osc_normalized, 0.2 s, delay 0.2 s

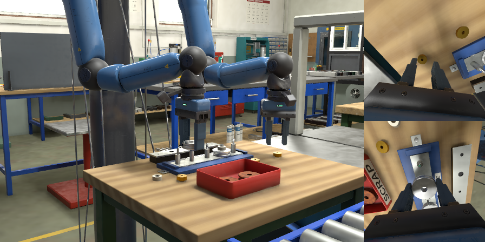R 412 -36 947, -1 0 -100, -100 0 1, 52. L 484 231 932, 0 0 -100, -65 -76 1, 36. Base. Camera 1235 -698 1191, -78 60 -17, 61 80 0

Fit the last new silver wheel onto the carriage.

[0.000, 0.000, 0.000, 0.000, 0.000, 0.000, 0.10, 0.002, 0.002, -0.004, 0.009, -0.005, 0.099, 0.24, 0.000, 0.000, 0.000]
